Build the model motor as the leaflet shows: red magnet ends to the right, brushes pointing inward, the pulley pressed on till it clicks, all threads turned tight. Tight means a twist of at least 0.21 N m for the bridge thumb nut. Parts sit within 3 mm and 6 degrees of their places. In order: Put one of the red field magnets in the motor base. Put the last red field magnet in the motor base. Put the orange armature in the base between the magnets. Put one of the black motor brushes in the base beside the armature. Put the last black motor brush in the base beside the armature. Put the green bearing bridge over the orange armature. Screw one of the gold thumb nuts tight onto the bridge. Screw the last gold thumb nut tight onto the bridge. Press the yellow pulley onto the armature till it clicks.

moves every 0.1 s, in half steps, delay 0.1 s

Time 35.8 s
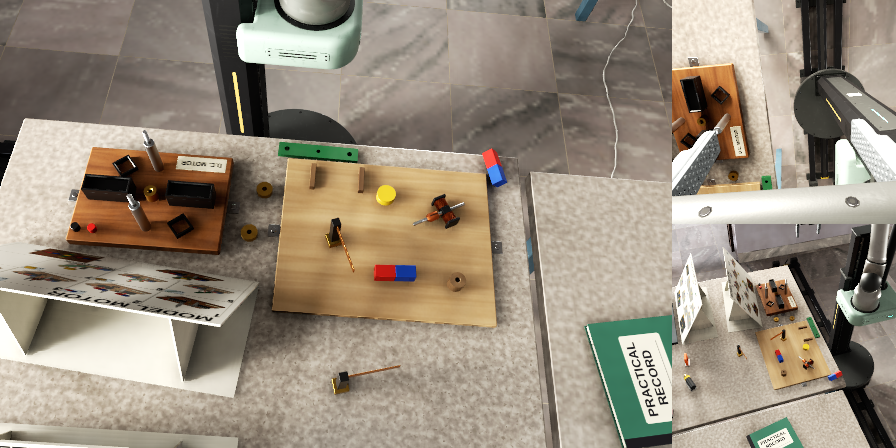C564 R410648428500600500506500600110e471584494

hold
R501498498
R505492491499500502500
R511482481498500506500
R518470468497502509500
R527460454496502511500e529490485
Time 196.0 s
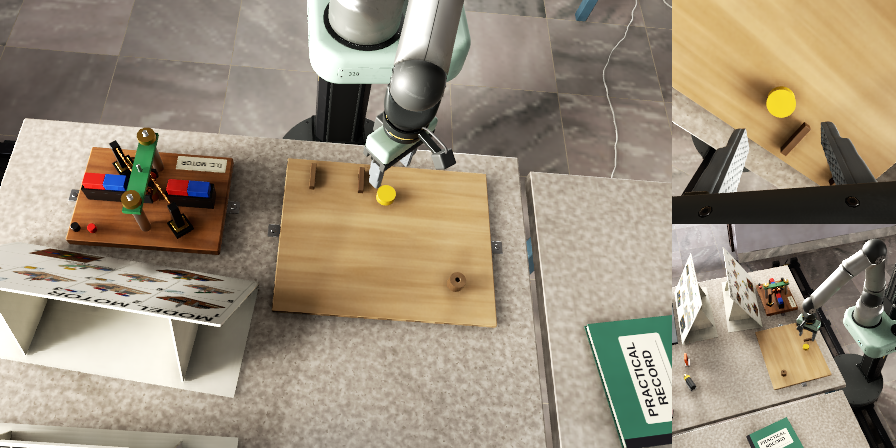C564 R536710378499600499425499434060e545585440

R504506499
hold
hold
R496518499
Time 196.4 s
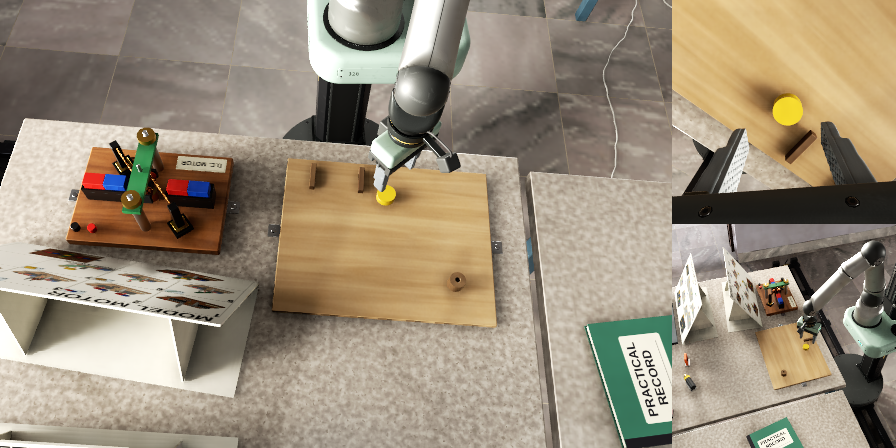C564 R538712378499600500426499433060e546586438

R494538498
R494546498
R496546499501500498500
R498542499
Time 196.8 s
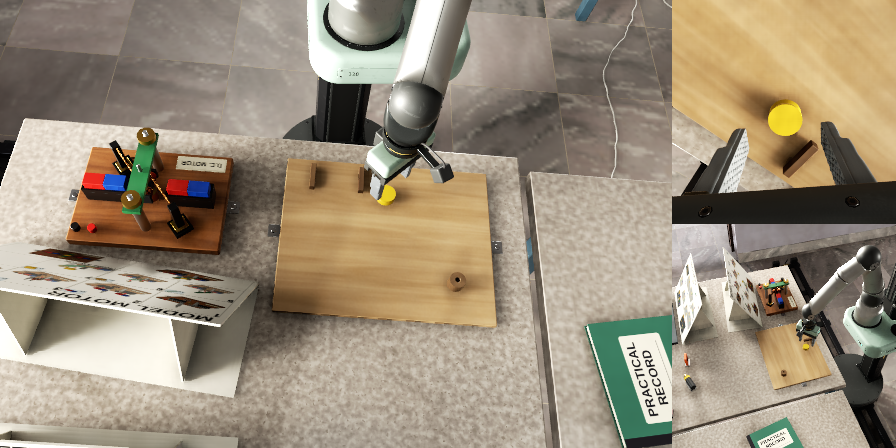C564 R537720377499600500426499433060e548588432

R498536499
R500532500
R500528500
R500516500
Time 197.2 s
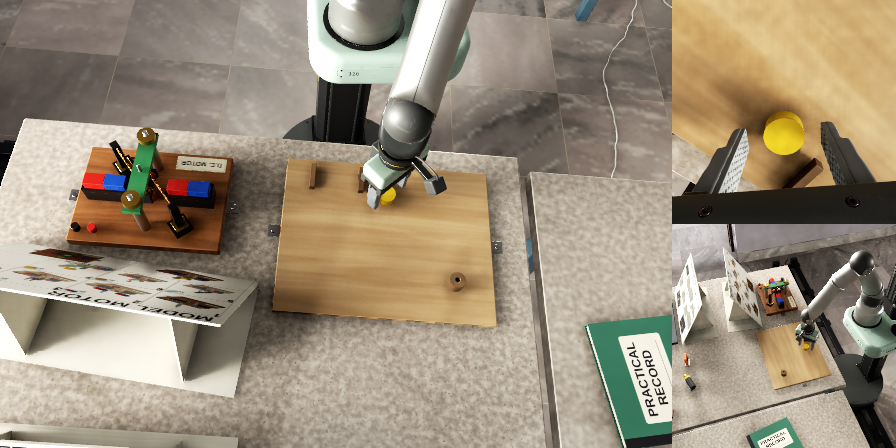C564 R536728377500600500426500433060e549592425

hold
hold
R500500500500500500460
R500500500500500500460
R500500500500500500460
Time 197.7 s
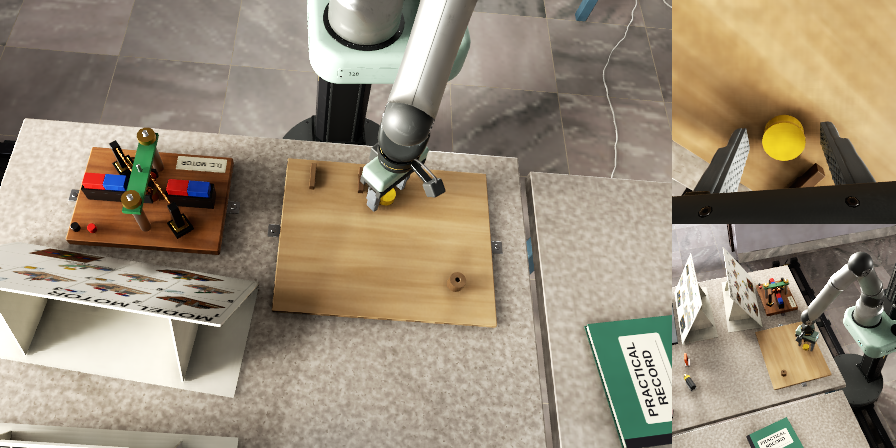C564 R536729377500600500426500433046e549593423

R500500500500500500490
R500500500500500500490
R500500500500500500490
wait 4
R499474502
R491446501
R462432499
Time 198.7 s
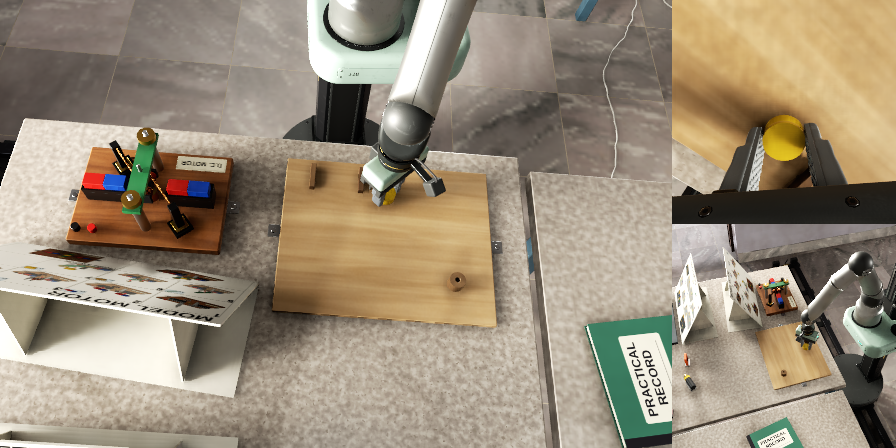C564 R536727377500600500426500433033e549592425

R427434496
R398448494
R384462493
R379470494
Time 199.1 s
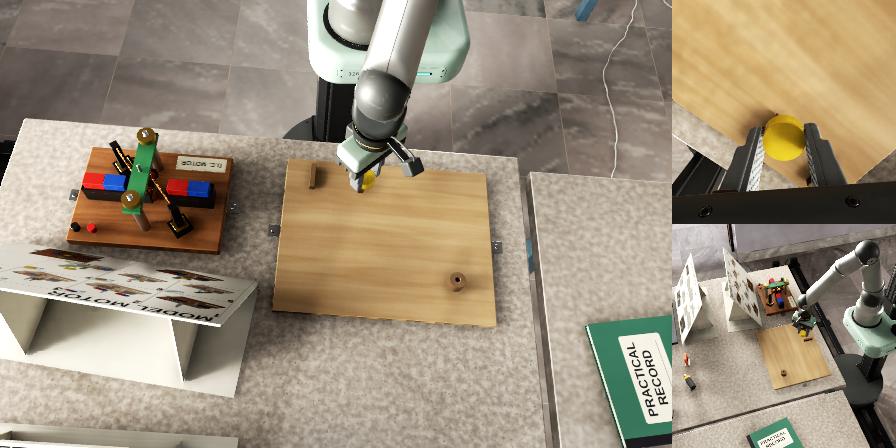C564 R522713377500600500426500433033e541587433

R379472496
R381472497
R381472495
R379472494
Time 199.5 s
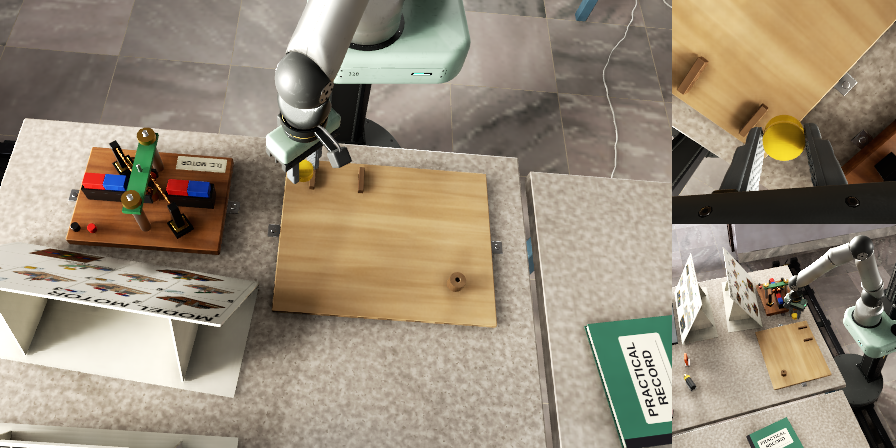C564 R495706375501600500426500433033e532587431

R379472494
R381470495
R379470496
R379472496
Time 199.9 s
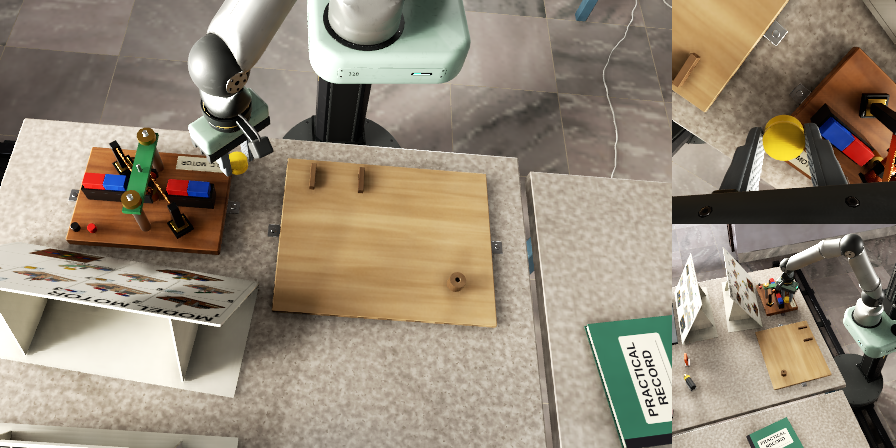C564 R468700374501600500426500433033e523590425

R381472495
R384474493
R391482496
R429510498
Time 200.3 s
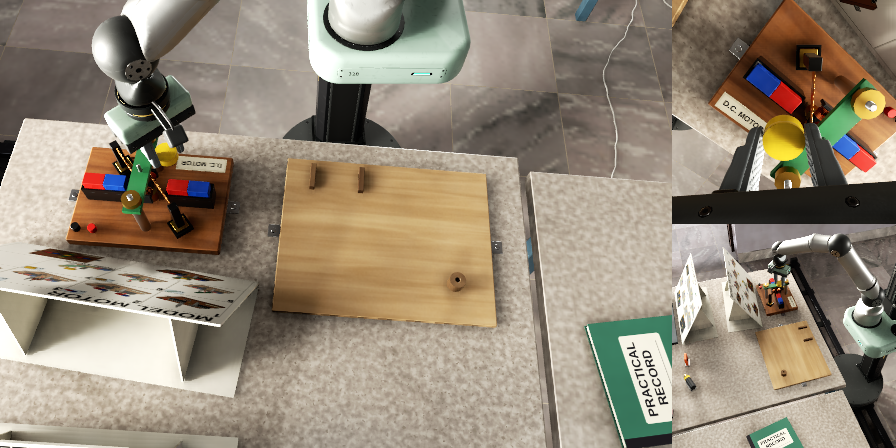C564 R442693373500600500426500433033e510596417

R469532498
R492524497
R500508500
hold
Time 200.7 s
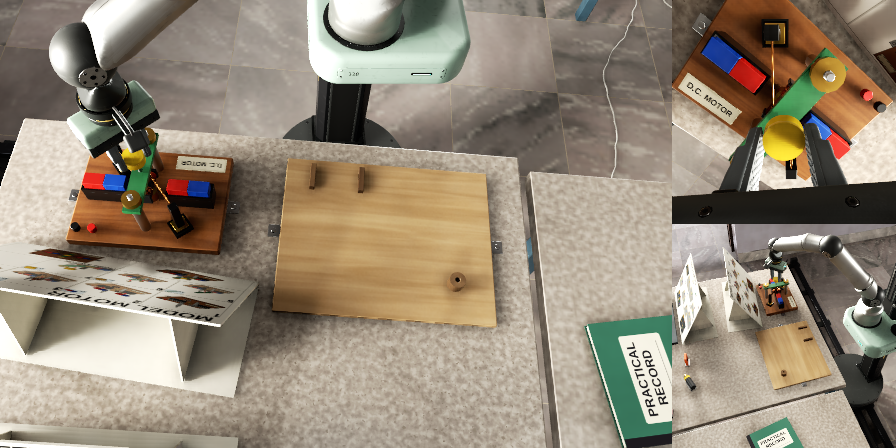C564 R431697372500600500426500433033e503601413

hold
R500502500
R500504500
R503508499
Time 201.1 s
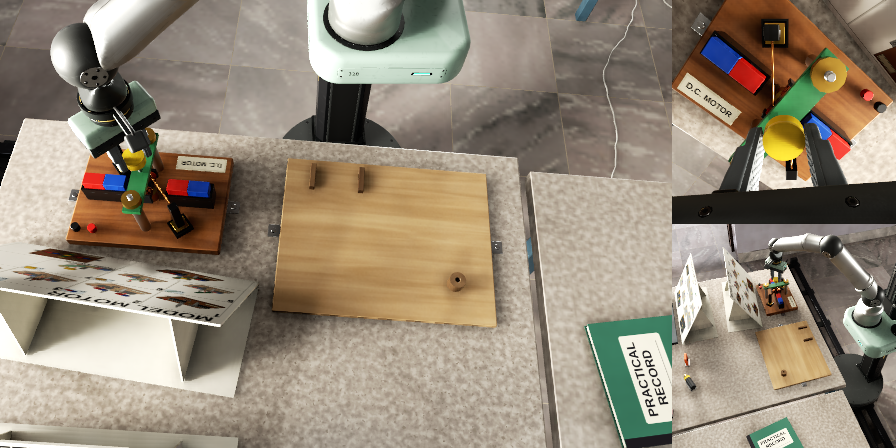C564 R432697373500600500426500433033e503601413

R504510499
R502512501
R500512500
R500512500
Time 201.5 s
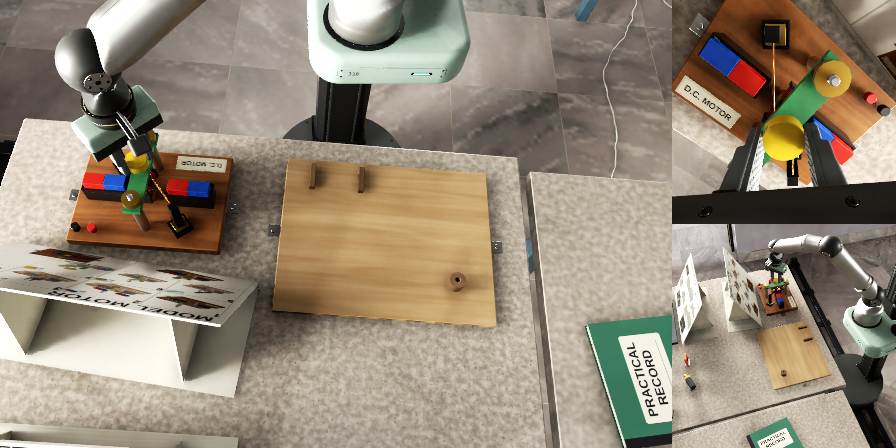C564 R432700372500600500426500433033e503601412

R500510500
R500510500
R500508500
hold
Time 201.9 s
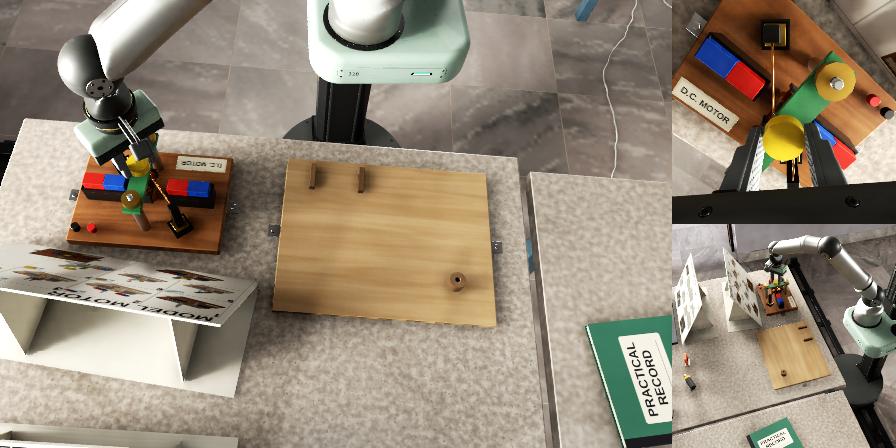C564 R432702372500600500426500433033e503602411

hold
R500504500
R500508500
R500514500
R500518500
R502520501
hold
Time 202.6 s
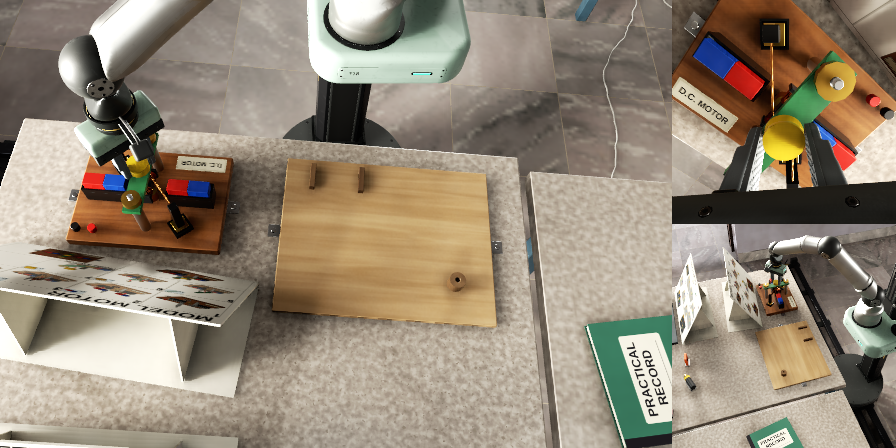C564 R432702372500600500426500433033e502602411

hold
R500510500
R500502500
R502498501
R502494501
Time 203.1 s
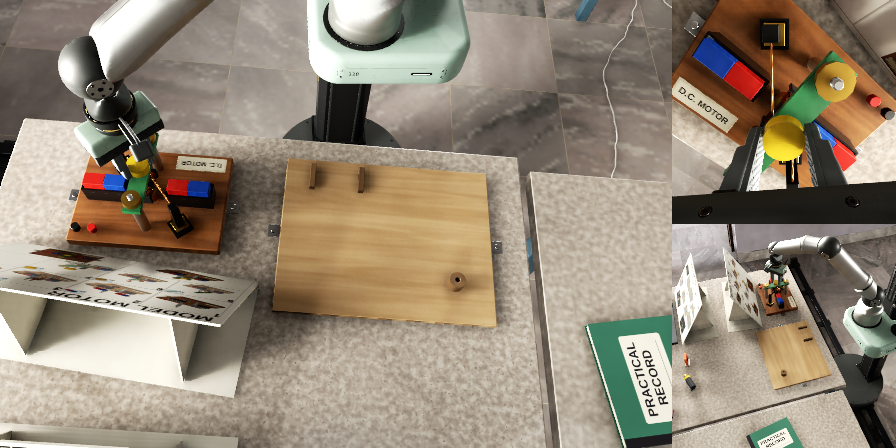C564 R432703372500600500426500433033e502602411

R500492500
R500492500
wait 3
R500498500
R500502500500498500500
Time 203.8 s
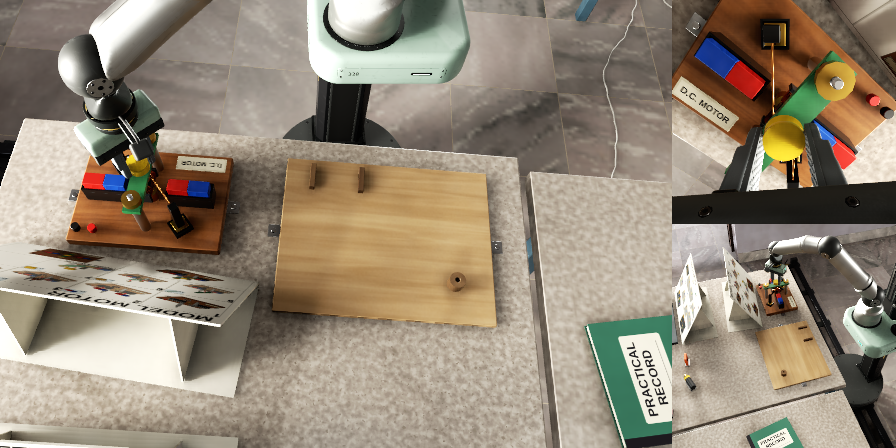C564 R432702372500600500426500433033e503602412

R500504500500480500500
R500504500500460500500
R500502500500442500500
R500500500500428500500
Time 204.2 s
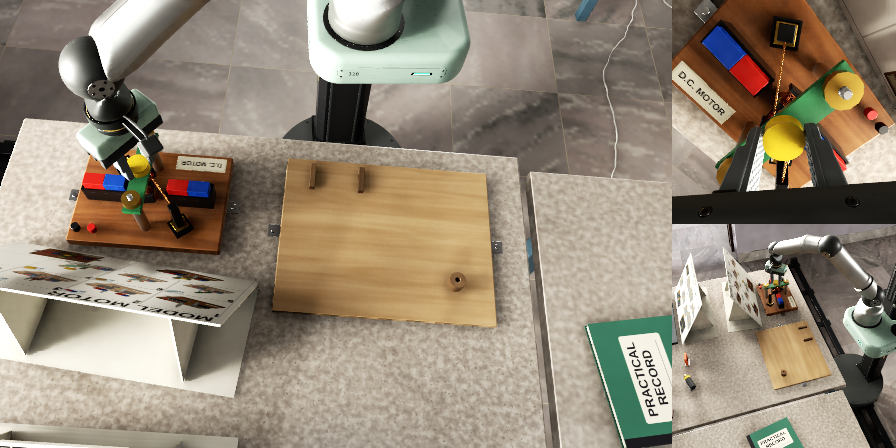C564 R432702372500600500441500419033e502602412

R500500500500424500500
R500500500500424500500
R500500500500422500500
R500500500500422500500
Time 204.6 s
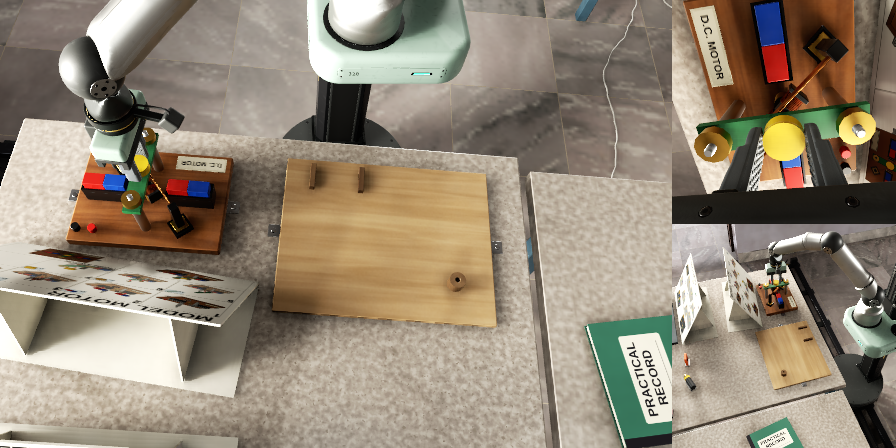C564 R432702372500600500496500400033e498600416

R500500500500424500500
R500500500500426500500
R500500500500436500500
R500500500500450500500
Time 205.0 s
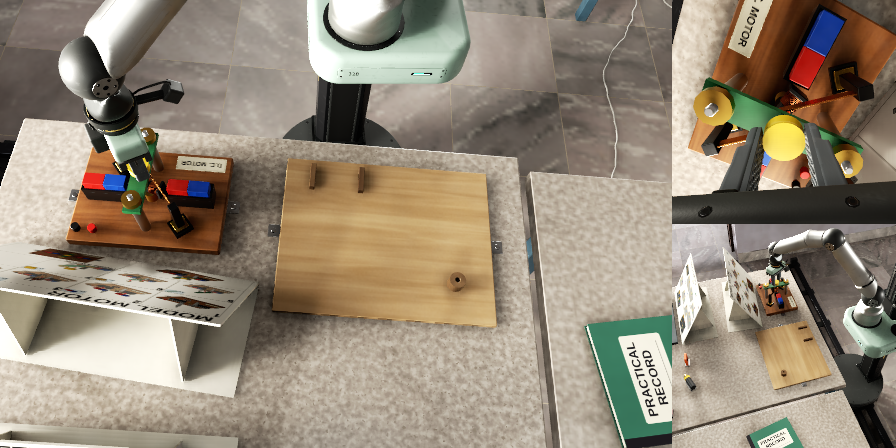C564 R432702372500600500552500414033e495599420

R500500500500472500500
R500500500
hold
hold
R500500500500500500515
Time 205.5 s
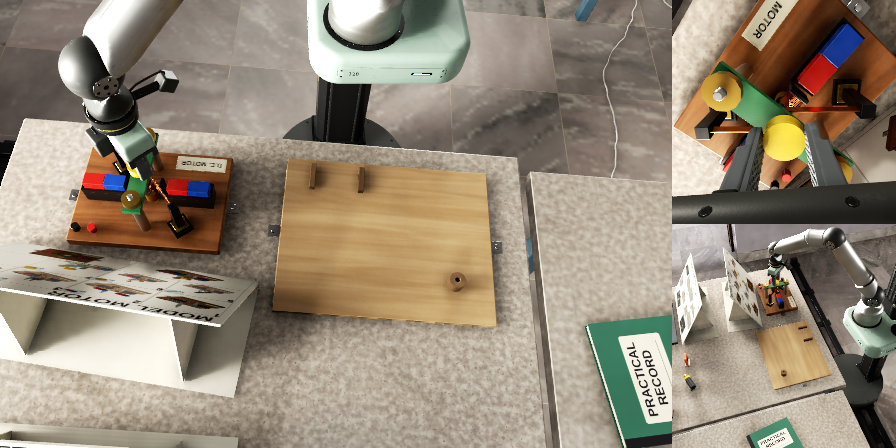C564 R432702372500600500566500425033e493599421

hold
hold
hold
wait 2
R500480500
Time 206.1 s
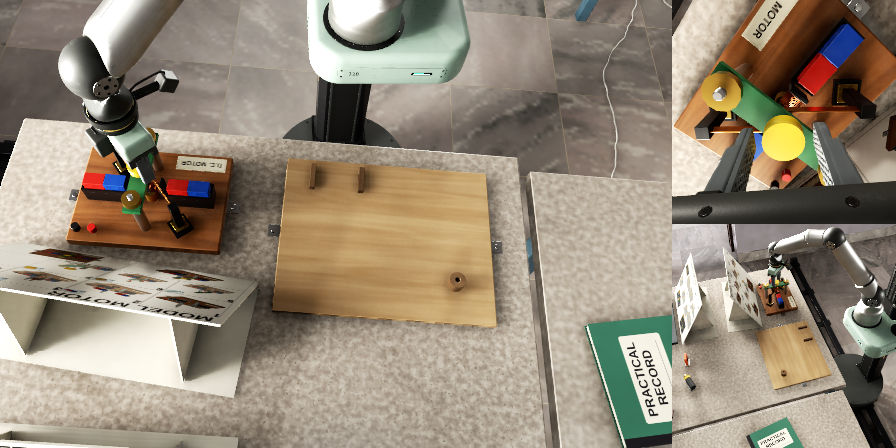C564 R432702372500600500566500425048e493599421

R500458500500500500532
R500432500
R500416500
R500408500
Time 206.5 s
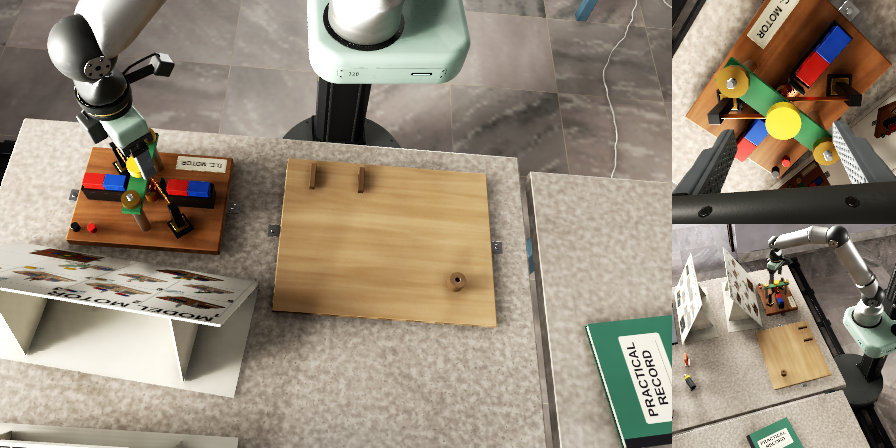C564 R432691372500600500566500425080e496596424

R499412502
R499432502
R500456500
R501480498
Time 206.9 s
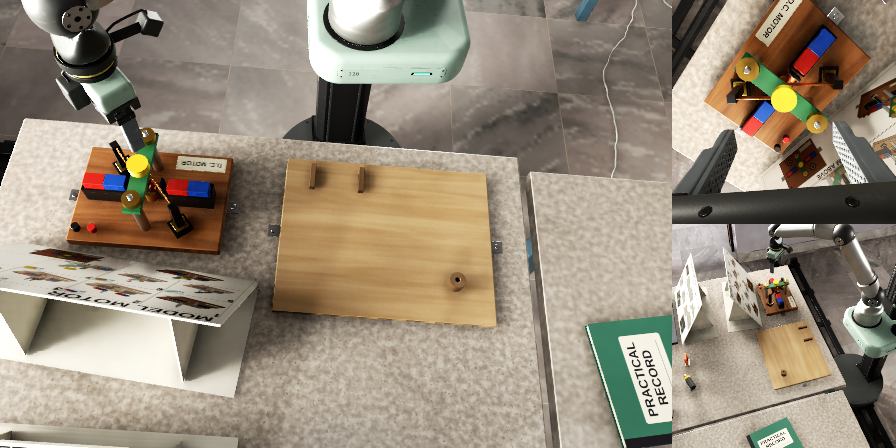C564 R432674373500600500566500425080e499592429

hold
R500500500
hold
hold
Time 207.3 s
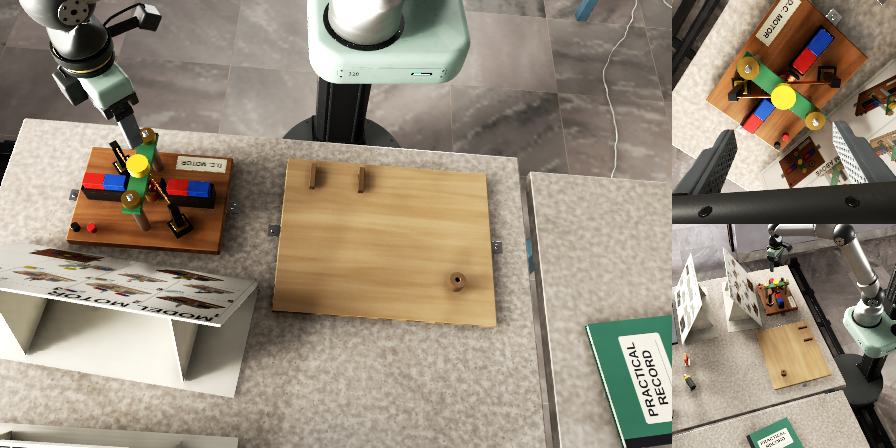C564 R432673372500600500566500425080e499592429

hold
hold
hold
hold
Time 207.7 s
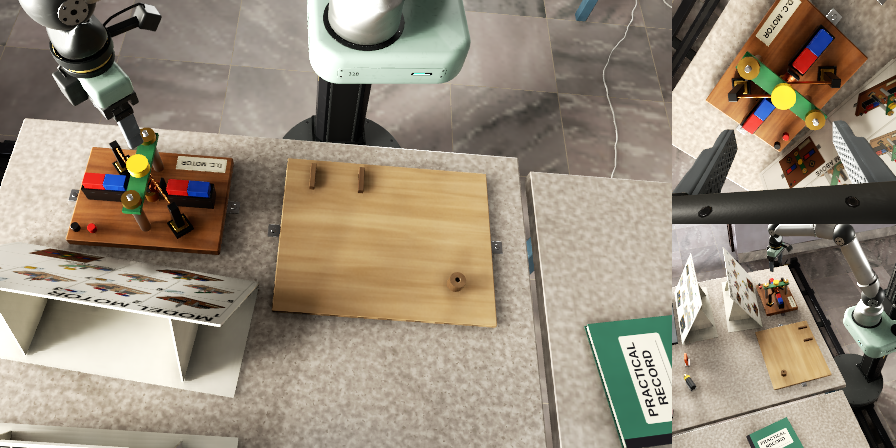C564 R432673372500600500566500425080e499592429

done
